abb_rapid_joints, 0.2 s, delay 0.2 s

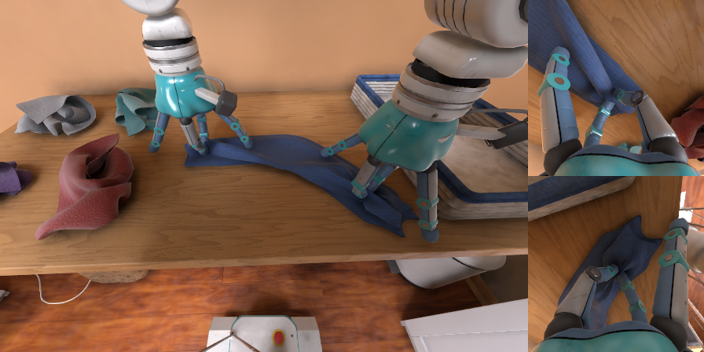R joints 61 45 -78 123 66 -83 -32, 325 -150 20, 1 1 -100, -54 84 0, 1, tips 0 -5 123, 85 0 117, 0 9 123, -85 0 117. L joints 68 36 -78 99 -106 81 -99, 415 107 22, 0 -1 -100, -100 -7 1, 1, tips 0 4 123, 79 0 120, 0 -10 123, -84 0 118. Torso joints 512. Base. Head 0 48. Camera 155 0 234, 67 0 -74, 0 -100 0
T_ROB_R: MoveAbsJ [61.3,45.5,-78.4,122.9,66.1,-83.5,-32.5], vmax, fine, tool0;
T_ROB_R: g_MoveTo 0.7;
T_ROB_R: Set_thumb [0.0,-5.2,123.5];
T_ROB_R: Set_index [85.4,0.0,117.2];
T_ROB_R: Set_middle [0.0,9.0,123.1];
T_ROB_R: Set_ring [-85.5,0.0,117.2];
T_ROB_L: MoveAbsJ [68.3,35.7,-77.7,99.3,-106.0,80.5,-98.6], vmax, fine, tool0;
T_ROB_L: g_MoveTo 0.9;
T_ROB_L: Set_thumb [0.0,4.4,122.9];
T_ROB_L: Set_index [78.9,0.0,120.3];
T_ROB_L: Set_middle [0.0,-9.8,122.7];
T_ROB_L: Set_ring [-84.3,0.0,118.0];
Set_torso [512.1];
Set_base [0.0,0.0,0.0];
Set_head [0.0,48.0];

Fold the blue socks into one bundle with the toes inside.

T_ROB_R: g_MoveTo 88.5;
T_ROB_R: Set_thumb [0.0,-49.6,122.8];
T_ROB_R: Set_index [94.3,0.0,110.0];
T_ROB_R: Set_middle [0.0,50.1,122.6];
T_ROB_R: Set_ring [-95.3,0.0,108.8];
T_ROB_L: g_MoveTo 60.2;
T_ROB_L: Set_thumb [0.0,36.0,122.5];
T_ROB_L: Set_index [96.3,0.0,108.8];
T_ROB_L: Set_middle [0.0,-35.9,123.1];
T_ROB_L: Set_ring [-94.9,0.0,109.9];
Set_base [-0.1,0.0,0.0];
Set_head [0.1,48.0];
